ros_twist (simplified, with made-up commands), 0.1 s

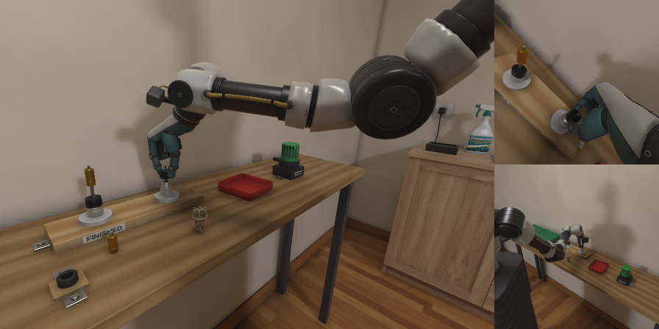R 572 -460 888, 0 0 -100, 89 -46 0, 11, tips 15 29 124, 15 66 125, 6 45 63, -10 42 56, -22 42 51. Base. Camera 358 55 1068, 5 -96 -28, -100 -6 4

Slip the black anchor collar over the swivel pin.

twist: {linear: {x: 0.001, y: 0.004, z: -0.022}, angular: {x: 0.00, y: 0.00, z: 0.00}}
gripper: {position: 0.000}
thumb: {thumb_x: 0.000, thumb_y: 0.000, thumb_z: 0.000}
index: {index_x: 0.000, index_y: 0.000, index_z: 0.000}
middle: {middle_x: 0.000, middle_y: 0.000, middle_z: 0.000}
ring: {ring_x: 0.000, ring_y: 0.000, ring_z: 0.000}
little: {little_x: 0.000, little_y: 0.000, little_z: 0.000}
cmd_vel: {linear: {x: 0.000, y: 0.000}, angular: {z: 0.00}}
